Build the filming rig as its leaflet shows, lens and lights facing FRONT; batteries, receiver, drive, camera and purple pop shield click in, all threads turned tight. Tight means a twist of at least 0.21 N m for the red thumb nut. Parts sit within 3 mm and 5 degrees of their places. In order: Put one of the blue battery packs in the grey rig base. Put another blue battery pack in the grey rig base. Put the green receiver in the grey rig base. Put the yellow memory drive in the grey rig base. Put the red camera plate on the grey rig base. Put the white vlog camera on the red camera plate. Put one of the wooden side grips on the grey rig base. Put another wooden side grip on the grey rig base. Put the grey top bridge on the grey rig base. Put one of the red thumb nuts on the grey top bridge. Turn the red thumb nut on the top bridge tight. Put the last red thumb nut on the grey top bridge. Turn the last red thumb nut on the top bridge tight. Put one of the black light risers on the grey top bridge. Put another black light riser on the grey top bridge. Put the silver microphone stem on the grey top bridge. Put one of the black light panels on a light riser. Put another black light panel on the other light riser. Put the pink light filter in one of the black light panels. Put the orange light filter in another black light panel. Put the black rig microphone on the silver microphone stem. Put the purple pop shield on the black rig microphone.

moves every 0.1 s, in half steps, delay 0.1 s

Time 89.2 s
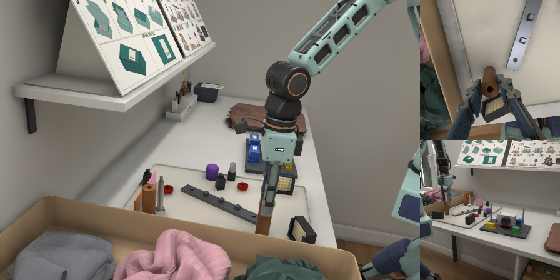C522 R542602423500600500509500600031e604475448

hold
R501490507
R504472519
R510456542
R517454569
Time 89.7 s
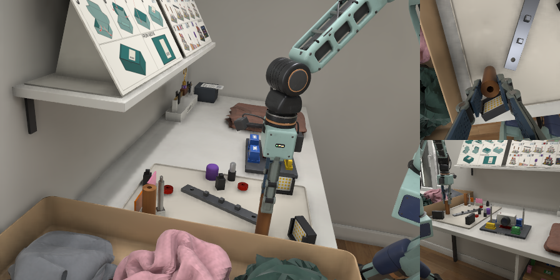C522 R542598426500600500509500600030e608472450

R520456588500502500500
R524458594
R523458596
R522460597
R522460597
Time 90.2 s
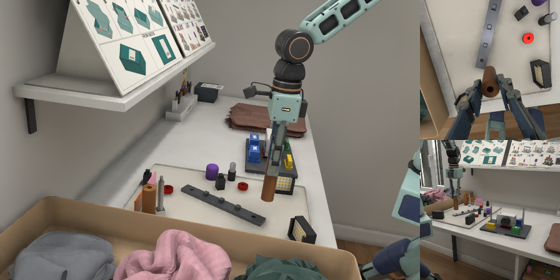C522 R548587448500600499510501600030e620467455

R521460595
R522460597
R522460597503502499500
R523462596
R523460596
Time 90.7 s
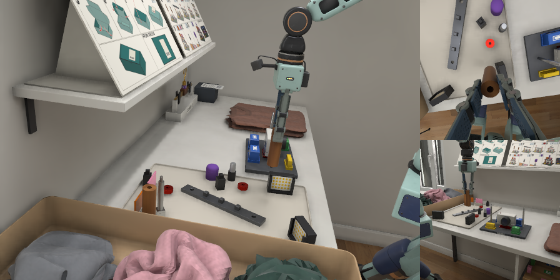C522 R554576475500600500510500599030e629464458

R523460596
R522462597
R520466597
R521472590500502500500
R518486574
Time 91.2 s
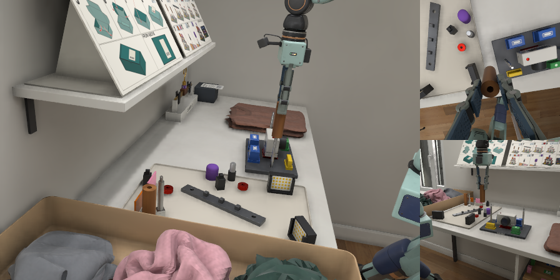C522 R560565502500600500510500599030e632464463

R512504551
R506512527
hold
hold
R500500500
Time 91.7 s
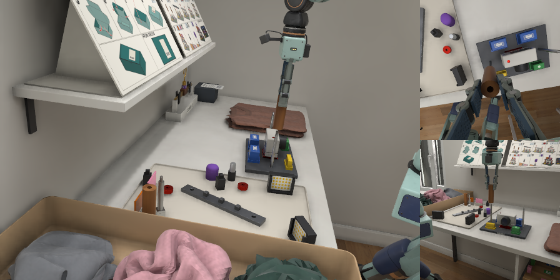C522 R563565514500600500511500599030e631465467

hold
R499502502
R498508504503500499500
R498512504
R497514501
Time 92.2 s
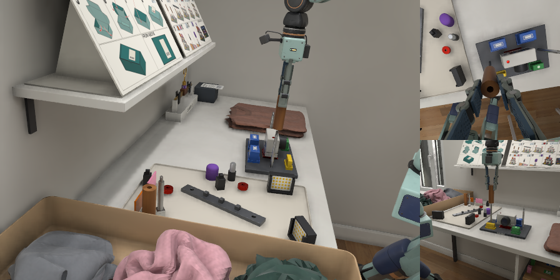C522 R563566514501600501511499599030e630465467

R500520500
R501534498
R500550500
R500562500
R500568500
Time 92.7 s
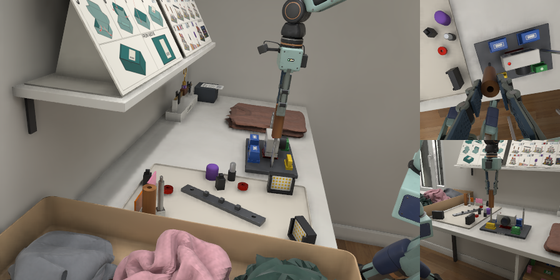C522 R563574514501600501511499599030e628466469

R500566500
R500566500
R500568500
R500560500
R500544500
